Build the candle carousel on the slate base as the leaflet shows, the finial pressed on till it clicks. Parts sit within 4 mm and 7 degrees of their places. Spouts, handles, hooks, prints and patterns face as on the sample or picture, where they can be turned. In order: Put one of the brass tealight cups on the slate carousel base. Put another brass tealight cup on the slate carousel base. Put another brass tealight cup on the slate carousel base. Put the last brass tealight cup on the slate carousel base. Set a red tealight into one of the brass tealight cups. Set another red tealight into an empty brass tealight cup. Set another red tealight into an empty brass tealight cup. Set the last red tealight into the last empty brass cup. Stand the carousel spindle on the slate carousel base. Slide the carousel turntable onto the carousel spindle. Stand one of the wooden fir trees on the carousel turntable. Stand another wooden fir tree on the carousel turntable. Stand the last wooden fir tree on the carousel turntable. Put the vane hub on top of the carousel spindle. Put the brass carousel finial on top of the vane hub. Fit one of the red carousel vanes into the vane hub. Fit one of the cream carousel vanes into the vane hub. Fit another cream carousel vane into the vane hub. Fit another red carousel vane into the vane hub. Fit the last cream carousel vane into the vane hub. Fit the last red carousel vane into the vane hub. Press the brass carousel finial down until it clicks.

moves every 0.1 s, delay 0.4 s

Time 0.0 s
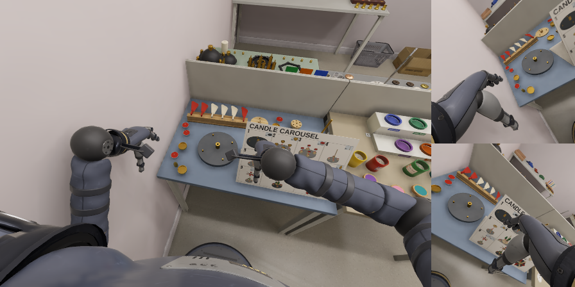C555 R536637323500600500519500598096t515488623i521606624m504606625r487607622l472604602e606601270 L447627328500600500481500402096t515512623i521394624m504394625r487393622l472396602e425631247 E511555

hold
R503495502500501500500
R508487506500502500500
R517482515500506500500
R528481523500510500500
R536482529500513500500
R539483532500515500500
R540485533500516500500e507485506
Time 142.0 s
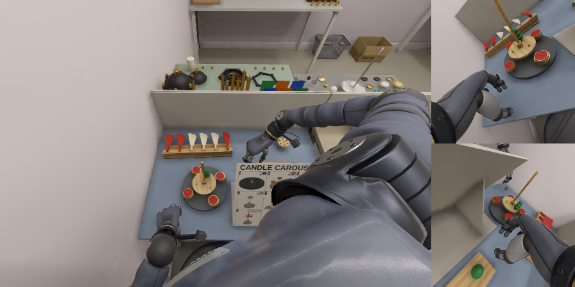C555 R547676346504599484406498465036t515522624i524572625m506572625r490540566l479539560e601575323 L466683286500600500518500402044t515483625i524424626m506424625r490460566l478461559e443632185 E465555

R501501500
hold
hold
hold
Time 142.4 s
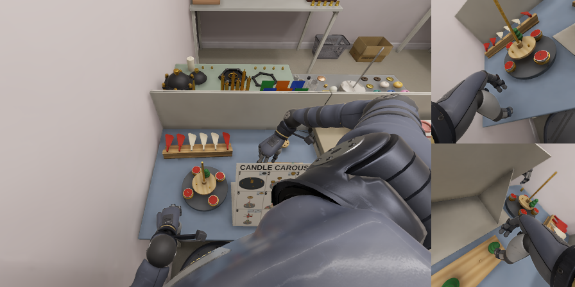C555 R561682348508599485414499449036t515522624i524572625m506572625r490540566l479539560e600579322 L466683286500600500518500402044t515483625i524424626m506424625r490460566l478461559e443632185 E465555

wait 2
R499506500
R499513500
R499516500
R500515500e492510502
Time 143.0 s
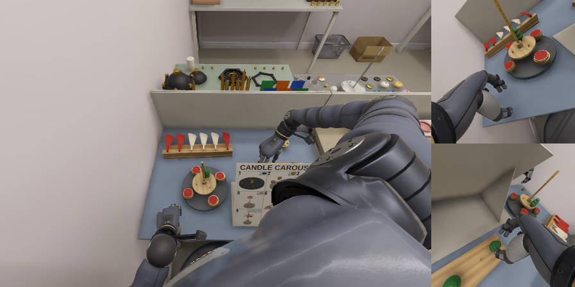C555 R561682348509598485414500449036t515522624i524572625m506572625r490540566l479539560e599579322 L466683286500600500518500402044t515483625i524424626m506424625r490460566l478461559e443632185 E465555

R500514500
R499512500
R500508500
R500503500
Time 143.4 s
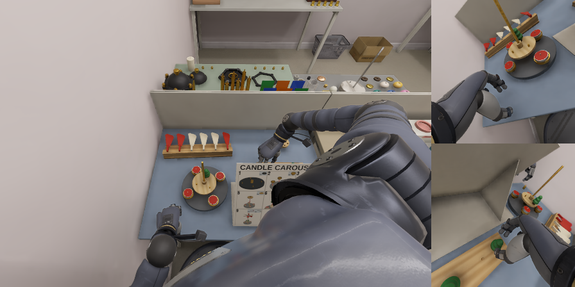C555 R561687348509598485414500449036t515522624i524572625m506572625r490540566l479539560e597583322 L466683286500600500518500402044t515483625i524424626m506424625r490460566l478461559e443632185 E465555

hold
hold
Rt500504500i500496500m500496500
Rt500505500i500495500m500495500
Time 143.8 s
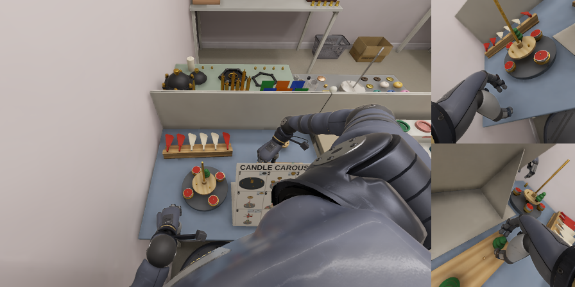C555 R561692348509598485414500449036t515522624i524572625m506572625r490540566l479539560e595587323 L466683286500600500518500402044t515483625i524424626m506424625r490460566l478461559e444632185 E465555

Ri500495500m500495500
Rt500504500i500495500m500495500
Rt500504500i500495500m500495500
Rt500504500i500495500m500495500
Rt500499500i500495500m500495500
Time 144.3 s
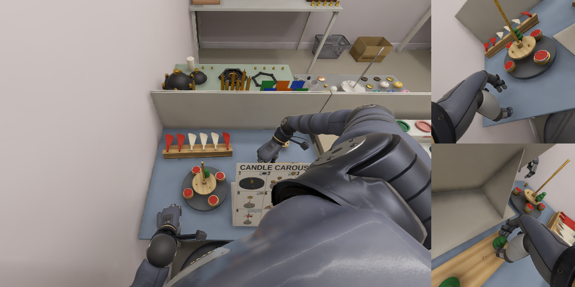C555 R561692348509598485414500449028t515526624i524568625m506568625r490540566l479539560e594587323 L466683286500600500518500402044t515483625i524424626m506424625r490460566l478461559e443632185 E465555

Rt500503499i500499499m500499499
Rt501510497i499498498m500498498r500501498l500501498
Rt501516495i499496498m500496497r500500497l500500497
R500499500t501515496i499494499m500494498r500500497l501500497
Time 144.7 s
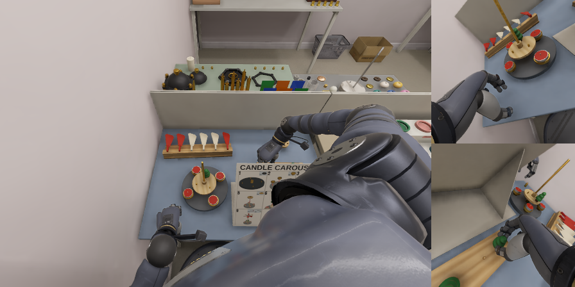C555 R561692348509598485414500449020t515527625i524562626m506563626r490540566l479539560e595587323 L466683286500600500518500402044t515483625i524424626m506424625r490460566l478461559e444632186 E465555

R500492500t501513497r500500497l501500497
R498484500t501512497i499493498r500500497
R492481500500498500500m500493497r500500497l500500498
R484481500500495500500r500500497l500500498
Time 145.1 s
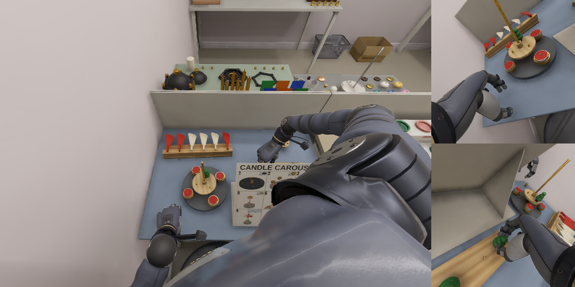C555 R561692348509598485414500449018t515530624i524563625m506564625r490540564l479539557e595587323 L466683286500600500518500402044t515483625i524424626m506424625r490460566l478461559e443632185 E465555

R469482501500491500500
R457484502500487500500r500501497l500501498
R449487502499485500500
R447489502499484500500e471512516
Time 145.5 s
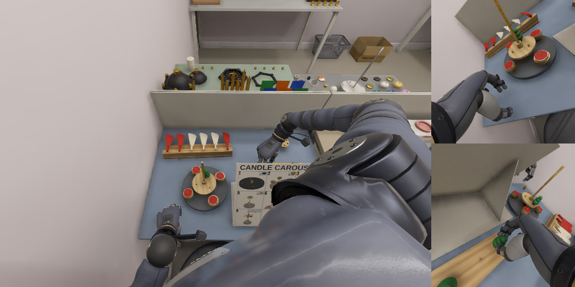C555 R557685348509599486416500446018t515530624i524563625m507564625r490540560l479539554e597582324 L466683286500600500518500402044t515483625i524424626m506424625r490460566l478461559e443632186 E465555

R447491502500484500500r499501499l500501499
R447491502500484500500
R447492501500484500500
R447492500500484500500r500501499l500501499
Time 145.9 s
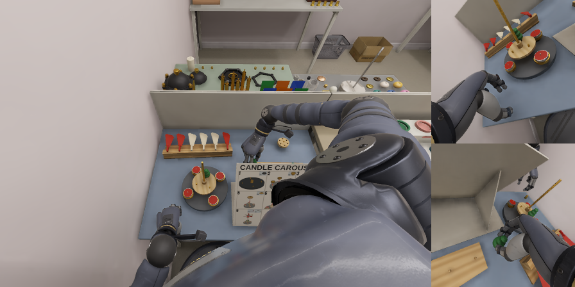C555 R540679349512598487427500432018t515530624i524563625m507563625r490541557l479540552e592584327 L466683286500600500518500402044t515483625i524424626m506424625r490460566l478461559e443632185 E465555

R447492499500484500500
R447492497500484500500
R447492494501484500500e450504509
R448491491501485500500e450501507
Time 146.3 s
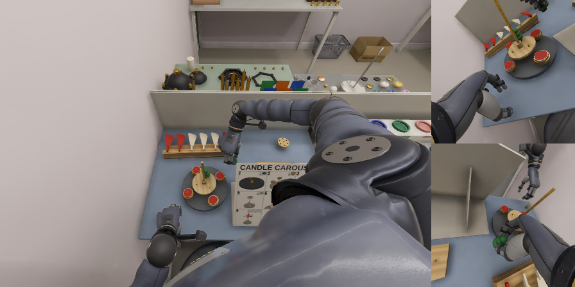C555 R518676350515598490445500416018t515530624i524563625m507563625r490542557l478541551e576590334 L466683286500600500518500402044t515483625i524424626m506424625r490460566l478461559e443632185 E465555

R455492486500486500500e457501503
R463493480500487500500
R476495476500488500500
R487497471500490500500
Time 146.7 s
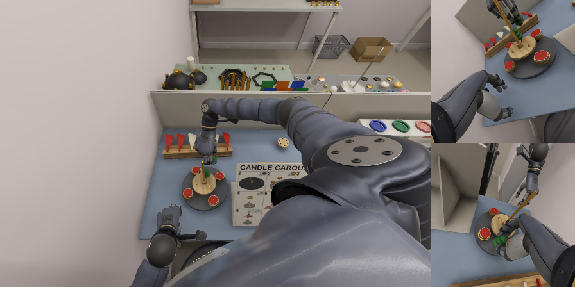C555 R495672348517598495467500406018t515530624i524563625m507563625r490542556l478542551e555594338 L466683286500600500518500402044t515483625i524424626m506424625r490460566l478461559e444632185 E465555

R494500466500490501500
R497502463500489501500
R499506469499491500500
R499509480499495500500
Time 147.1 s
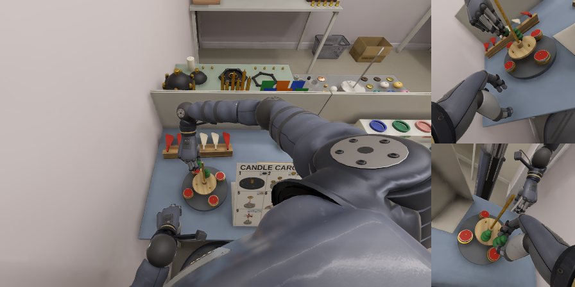C555 R482670340518598498485500401018t515530624i524563625m507563625r490542556l478542551e541594339 L466683286500600500518500402044t515483625i524424626m506424625r490460566l478461559e444632185 E465555

R500507491500498500500
hold
hold
hold
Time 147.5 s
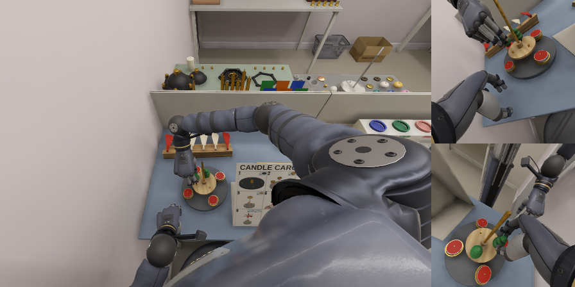C555 R480671326517598500499500400018t515530624i524563625m507563625r490542556l478542551e540597337 L466683286500600500518500402044t515483625i524424626m506424625r490460566l478461559e443632186 E465555

R500500500
hold
hold
hold
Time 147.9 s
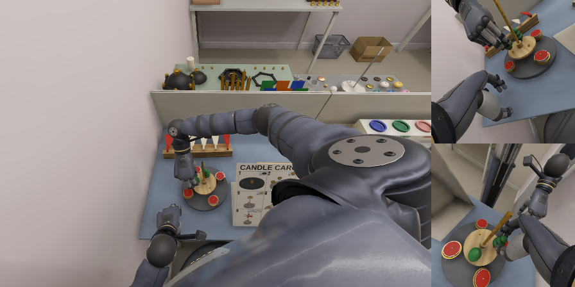C555 R480673325517599500500500400018t515530624i524563625m507563625r490542556l478542551e539598336 L466683286500600500518500402044t515483625i524424626m506424625r490460566l478461559e443632186 E465555

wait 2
R500503501497500501500
R500506502495500502500
R500507503495500503500
R500506502497500502500
R500505501498500501500
R500503500
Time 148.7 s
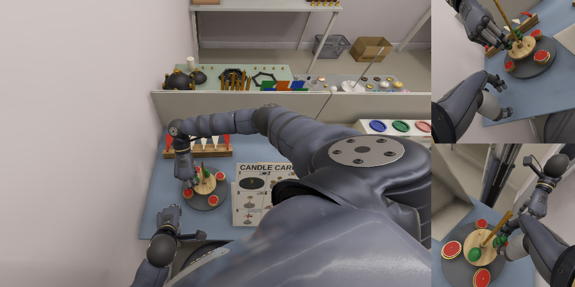C555 R480674325516599497500498400018t515530624i524563625m507563625r490542556l478542551e539599336 L466683286500600500518500402044t515483625i524424626m506424625r490460566l478461559e444632186 E465555

R500503500
R500503500
R500505500
R500506500
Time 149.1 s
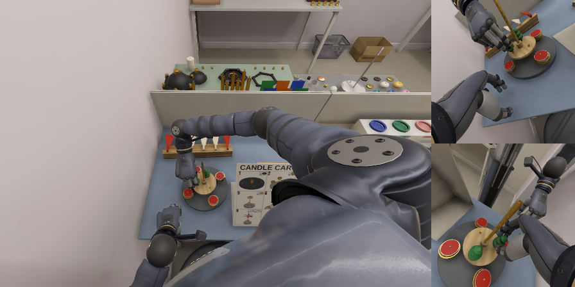C555 R480676325514599493500493400018t515530624i524563625m507563625r490542556l478542551e538600335 L466683286500600500518500402044t515483625i524424626m506424625r490460566l478461559e443632185 E465555

R500507499501500499500
R499507500501500498500
R499507500501500497500
R499505500501500497500
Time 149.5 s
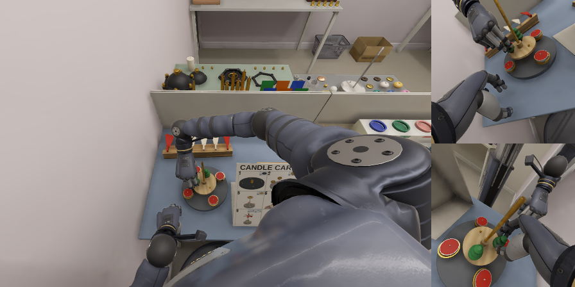C555 R480677326514599493500493400018t515530624i524563625m507563625r490542556l478542551e538601334 L466683286500600500518500402044t515483625i524424626m506424625r490460566l478461559e444632185 E465555

R501502501500500500500
R502498501499500503500
R502498501499500503500
R501499500500500502500
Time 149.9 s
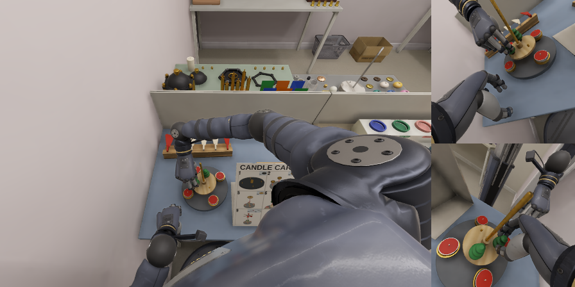C555 R480680326517598494499494400018t515530624i524563625m507563625r490542556l478542551e535602334 L466683286500600500518500402044t515483625i524424626m506424625r490460566l478461559e443632186 E465555

hold
hold
hold
hold
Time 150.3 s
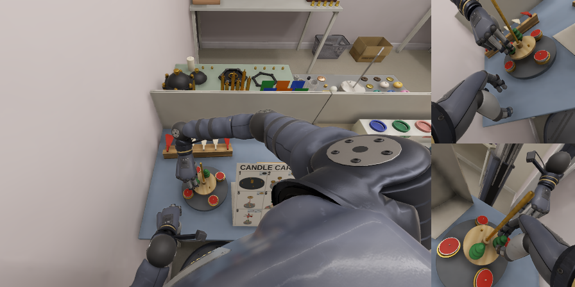C555 R480679326514599493499493400018t515530624i524563625m507564625r490542556l478542551e537601334 L466683286500600500518500402044t515483625i524424626m506424625r490460566l478461559e444632185 E465555

Rt502509498i499495499m499495498r500501500
Rt501503499i500498499m500498499r500501500
Rt500499500i500501500m500501500r500499500
Rt500498500i500502500m500502500r500499500
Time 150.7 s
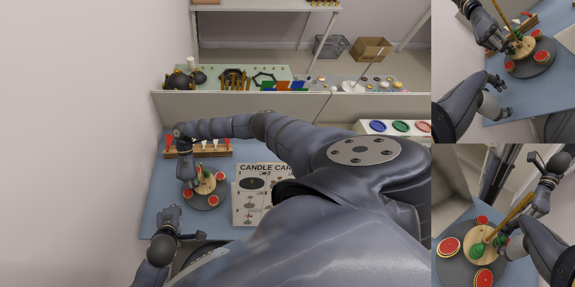C555 R480679326514599493499493400018t515530624i524563625m507564625r490542556l478542551e537601334 L466683286500600500518500402044t515483625i524424626m506424625r490460566l478461559e444632186 E465555

Rt500497500i500503500m500504500
Rt500496500i500504500m500504500
Rt500496500i500505500m500505500r500499504l500498504
Ri500504500l500499503
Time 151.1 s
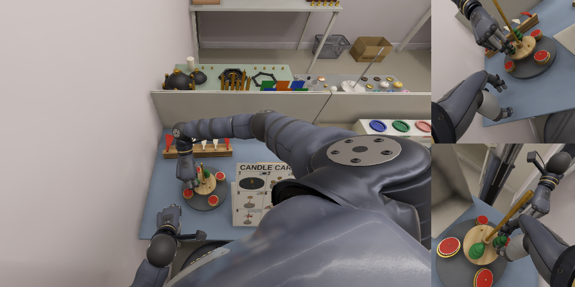C555 R480679326514599493500493400021t516528624i524564625m507564625r490542556l478542550e537601334 L466683286500600500518500402044t515483625i524424626m506424625r490460566l478461559e444632186 E465555

Rt499498500r500499507l501498505
Rl501499503
R500499500r500500504l500500503
R500494501r500500502l500500503e500495504
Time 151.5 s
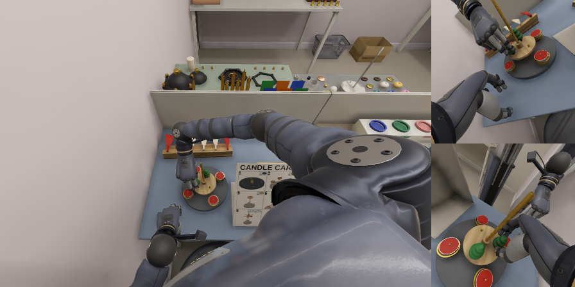C555 R480679325514599493500493400030t516524624i524569625m506570625r490541558l478541553e537601334 L466683286500600500518500402044t515483625i524424626m506424625r490460566l478461559e444632185 E465555

R499488501r500500502l500500502
R498483501
R497480501l501500501
R497480502
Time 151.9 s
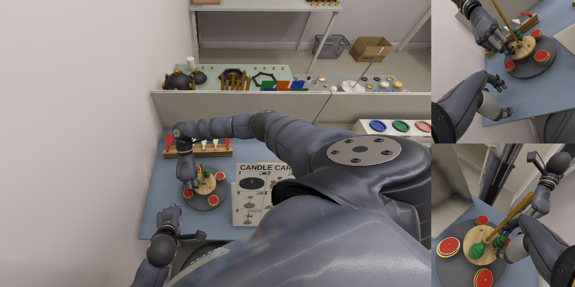C555 R480679325514599493500493400033t515523624i524570625m506571625r490540564l478540556e537601334 L466683286500600500518500402044t515483625i524424626m506424625r490460566l478461559e444632185 E465555

R498484501
R499491500
hold
hold
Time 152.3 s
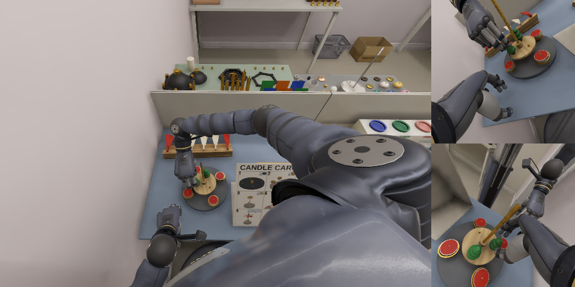C555 R479671326514599494500494400033t515523624i524570625m506571625r490540566l479540559e539598337 L466683286500600500518500402044t515483625i524424626m506424625r490460566l478461559e444632186 E465555

hold
Re498495503
Re496487508
Re495483510
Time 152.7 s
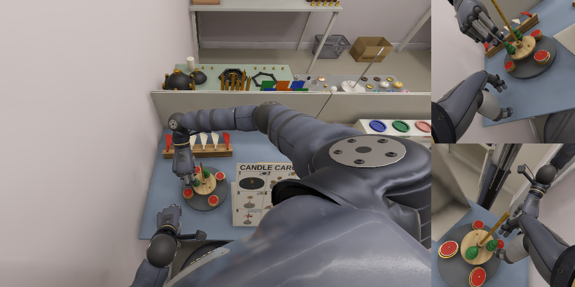C555 R478668326514599493500493400033t515523624i524570625m506571625r490540566l479540559e539597337 L466683286500600500518500402044t515483625i524424626m506424625r490460566l478461559e444632186 E465555

Re494482510
Re493481510
Re492481509
Re491482508
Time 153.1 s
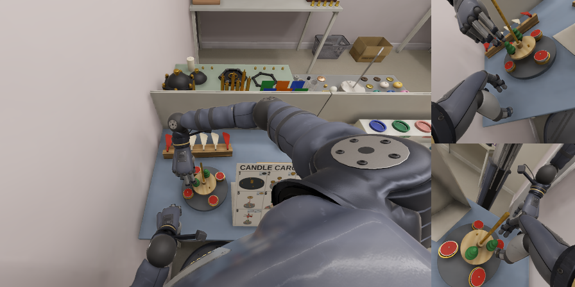C555 R478668326514599494500494400033t515523624i524570625m506571625r490540566l479540559e539594339 L466683286500600500518500402044t515483625i524424626m506424625r490460566l478461559e443632186 E465555

hold
Re497495502
hold
hold
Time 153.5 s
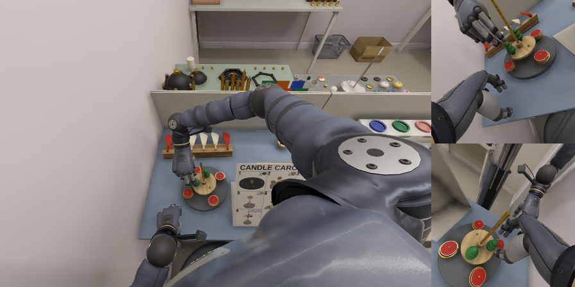C555 R478668326514599494500494400033t515523624i524570625m506571625r490540566l479540559e535584344 L466683286500600500518500402044t515483625i524424626m506424625r490460566l478461559e444632185 E465555

R500499501t500499500i500502500m500501500
R500493505
R501487513500501500500t500499500
R502487527500504500500m500501500
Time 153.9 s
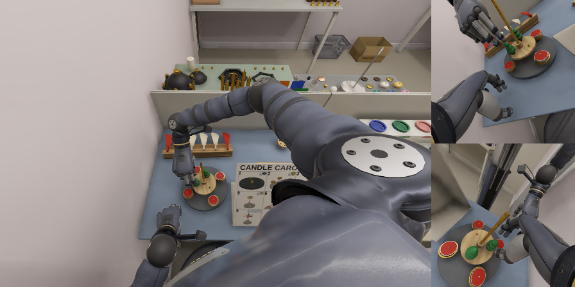C555 R478668326514599493500493400033t515523624i524570625m506571625r490540566l479540559e534583344 L466683286500600500518500402044t515483625i524424626m506424625r490460566l478461559e444632185 E465555

R502490540500506499500
R503495548501507499500
R504499550501508500500e489498500
R509501544501508500500e491499500
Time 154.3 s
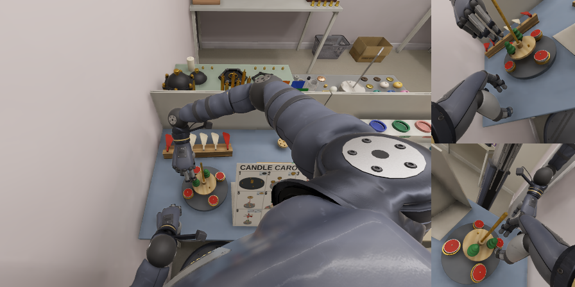C555 R479664332514599493497493400035t515522624i524572625m506572625r490540566l479540559e535581345 L466683286500600500518500402044t515483625i524424626m506424625r490460566l478461559e444632186 E465555

R516503537501507499500e496501499
R528505528501506499500e511501500
R540506522501507500500e526500503
R549507516501508500500e539498504
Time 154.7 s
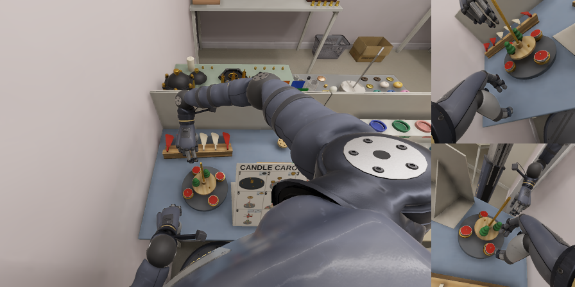C555 R481663350513599492487494401036t515522624i524572625m506572625r490540566l479540559e533580345 L466683286500600500518500402044t515483625i524424626m506424625r490460566l478461559e444632185 E465555

R554508509501509499500e546497502
R555508502501509499500e549496500
R555507499501508499500e549494496
R555508495501508499500e548494493
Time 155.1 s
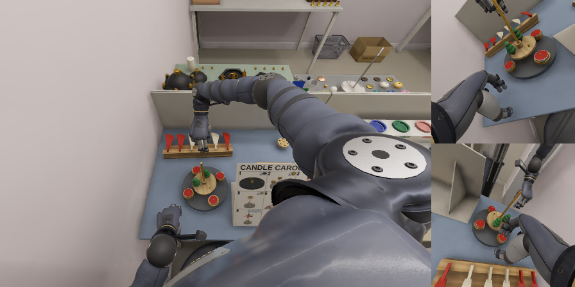C555 R494665362513599492477495403036t515522624i524572625m506572625r490540566l479540559e537581345 L466683286500600500518500402044t515483625i524424626m506424625r490460566l478461559e444632186 E465555

R555507494500509500500e545493491
R555507492500509500500
R555508491500509499500
R554508490500509499500
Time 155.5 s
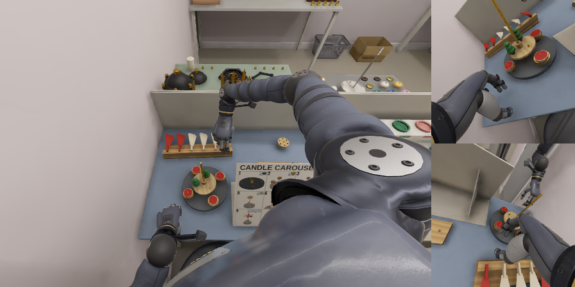C555 R517669363514599492465497407036t515522624i524572625m506572625r490540566l479540559e557579345 L466683286500600500518500402044t515483625i524424626m506424625r490460566l478461559e443632185 E465555

R554507490501509499500
R554507490501508499500
R554507490500508499500
R554508490500509499500
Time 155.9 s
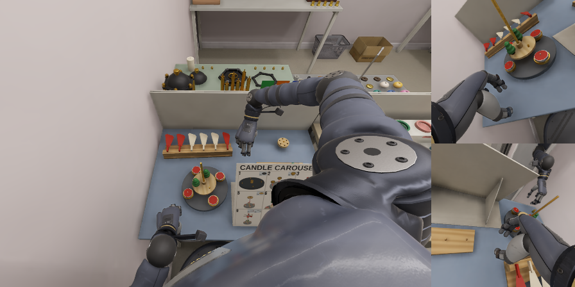C555 R541672359513599490452497412036t515522624i524572625m506572625r490540566l479540559e576576340 L466683286500600500518500402044t515483625i524424626m506424625r490460566l478461559e443632185 E465555

R554509490500509499500
R553510490500508499500
R549511491501508499500e509499493
R538512493501506499500
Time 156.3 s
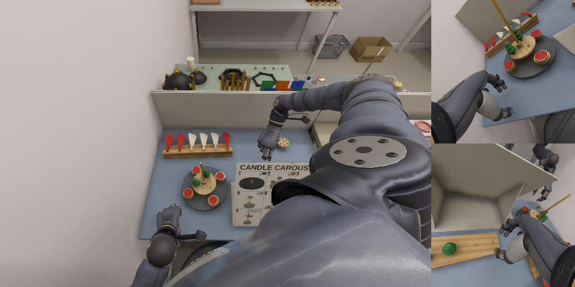C555 R564675355513599489441499419036t515522624i524572625m506572625r490540566l479540559e589573334 L466683286500600500518500402044t515483625i524424626m506424625r490460566l478461559e443632186 E465555

R525512496500504500500
R511508497
hold
hold
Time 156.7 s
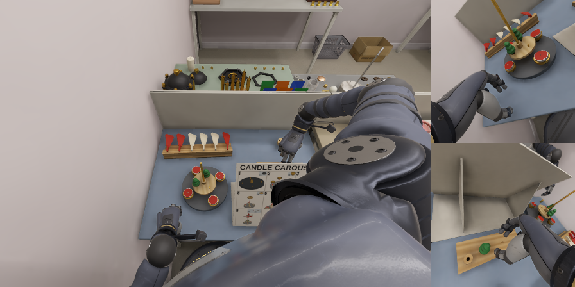C555 R587680351513599489431500427036t515522624i524572625m506572625r490540566l479540559e596573329 L466683286500600500518500402044t515483625i524424626m506424625r490460566l478461559e443632186 E465555

hold
R500500500
hold
hold
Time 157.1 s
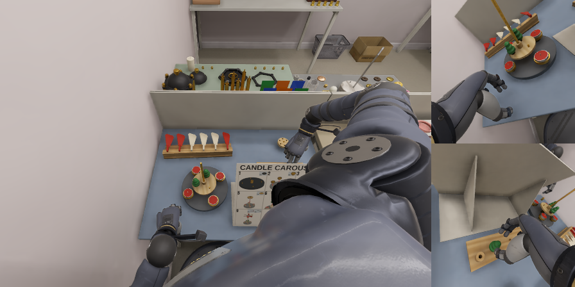C555 R590682350512599488430500429036t515522624i524572625m506572625r490540566l479540559e595575328 L466683286500600500518500402044t515483625i524424626m506424625r490460566l478461559e443632185 E465555

hold
R499506500
R499513500
R499516500
R500515500
R500514500
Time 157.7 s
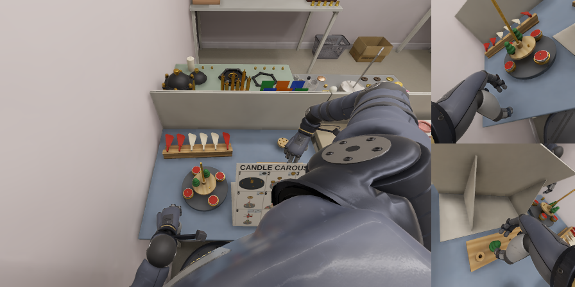C555 R591683350512599488430500428036t515522624i524572625m506572625r490540566l479540559e595576328 L466683286500600500518500402044t515483625i524424626m506424625r490460566l478461559e443632185 E465555

R500512500
R500508499
hold
hold
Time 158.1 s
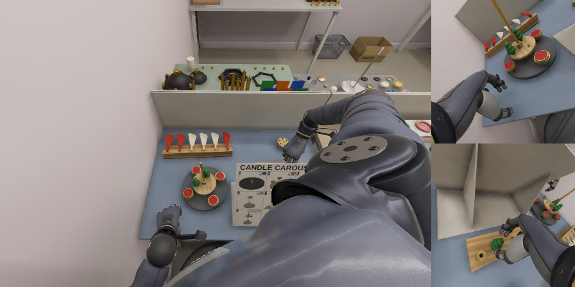C555 R590688350512598488430500428036t515522624i524572625m506572625r490540566l479540559e591581329 L466683286500600500518500402044t515483625i524424626m506424625r490460566l478461559e443632185 E465555

hold
Rt500504500i500495500m500496500
hold
Rt500504500i499495500m500496500
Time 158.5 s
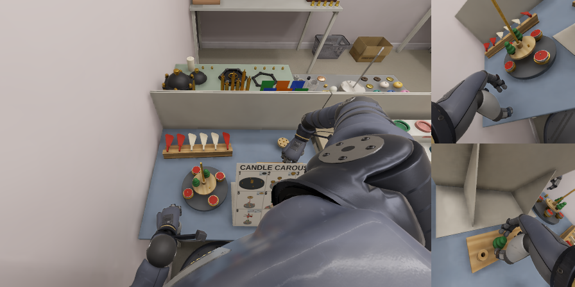C555 R590692350512598488430500428036t515522624i524572625m506572625r490540566l479540559e589585328 L466683286500600500518500402044t515483625i524424626m506424625r490460566l478461559e443632185 E465555

Rt500504500i499495500m500496500
Ri500495500m500496500
Rt500503500i500495500m500496500
Rt500504500i500495500m500496500
Rt500499500i500501500m500496500
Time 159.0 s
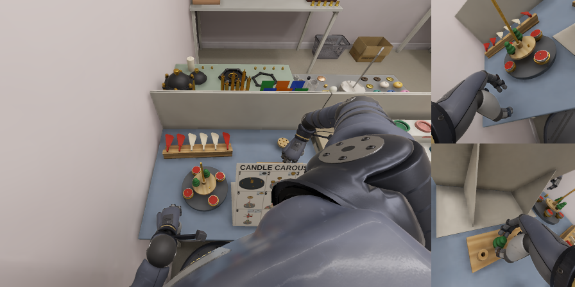C555 R590692350512598488430500428026t515526624i524567625m506568625r490540566l479540559e589585329 L466683286500600500518500402044t515483625i524424626m506424625r490460566l478461559e443632185 E465555

Rt500501500i500498500m499500500
Rt501507498i499496499m500498499r500500499
Rt501512497i499494498m500497498r500500497l500500497
hold
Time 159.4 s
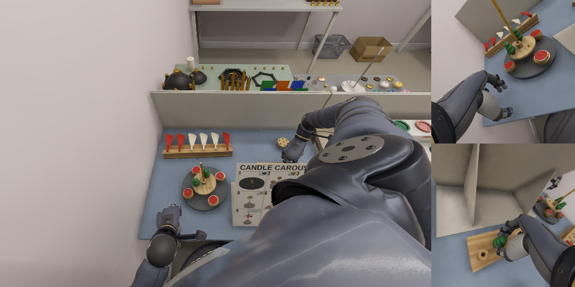C555 R590692350512598488430500428020t515528624i524562626m506564625r490540566l479540559e589585329 L466683286500600500518500402044t515483625i524424626m506424625r490460566l478461559e443632185 E465555

R500495500i499494498m500495498r500500497e506496497
R500487500t501511498r500500497l501500498e513488495
R500477500500503500500r500500497l501501498
R499469500500507500500t501511497r500500497l500501498
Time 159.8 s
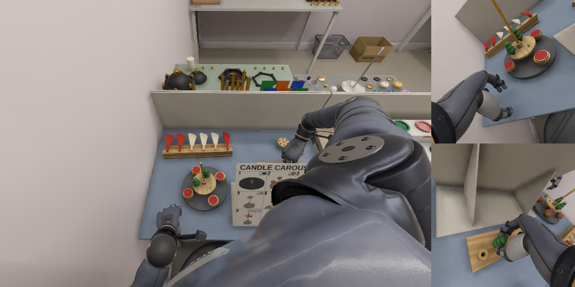C555 R590692350512598488430500428019t515529624i524562626m506563625r490540565l479540558e589585329 L466683286500600500518500402044t515483625i524424626m506424625r490460566l478461559e443632185 E465555

R498462501500512500500i499493498r500500497l500500498
R496457502500516500500t501512497l500500498
R493456503500518500500m499494498r500501498l500501498
R490456504500519500500t501513496
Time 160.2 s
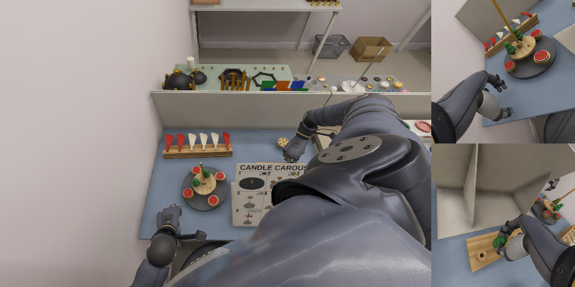C555 R590687350512598488429500430018t515529624i524562625m507563625r490540561l479540555e594580327 L466683286500600500518500402044t515483625i524424626m506424625r490460566l478461559e443632185 E465555

R487457506500519500500t501514496i499492498m500493498r499501499l500501499
R482459508500519501500r499501499
R477464510499519501500
R471469513499519501500r500501499l500500499
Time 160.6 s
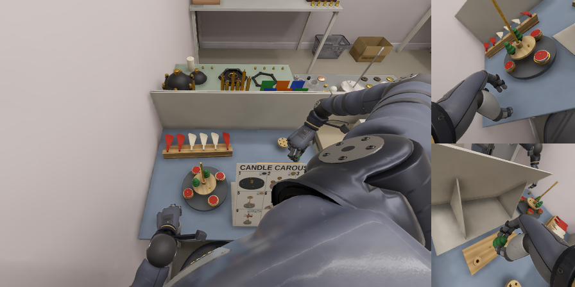C555 R589669351510598486416501446018t515529624i524561625m506563625r491540558l479541552e604564323 L466683286500600500518500402044t515483625i524424626m506424625r490460566l478461559e443632185 E465555

R467476515500519500500
R463483516500519500500
R460489517500519500500
R459496517500518500500
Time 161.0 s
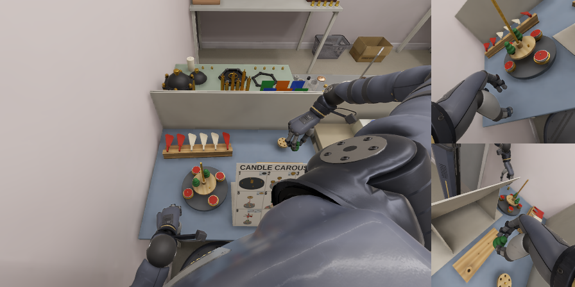C555 R579650355505598483403500475018t515530624i524561626m507563625r490542557l478542551e611550316 L466683286500600500518500402044t515483625i524424626m506424625r490460566l478461559e443632186 E465555

R458499516500518500500
R457500514501519501500
R456500509501519501500
R456500503500519500500
